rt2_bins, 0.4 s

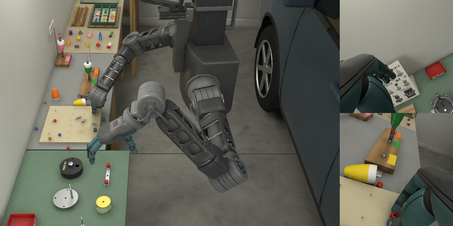R 469 -289 25, 23 -6 -97, -29 -96 -1, 3, tips 15 33 124, 16 58 125, 7 43 70, -10 41 62. L 382 529 552, 0 0 -100, -100 0 0, 96, tips 15 12 123, 21 -106 124, 4 -106 125, -13 -107 122. Base. Camera 375 1339 1389, -14 -75 -65, -99 15 4

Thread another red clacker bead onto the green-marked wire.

0 127 114 149 128 128 138 255 128 128 128 128 128 128 128 128 128 128 128 128 128 128 128 128 128 128 0 128 128 128 128 128 128 128 128 128 128 128 128 128 128 128
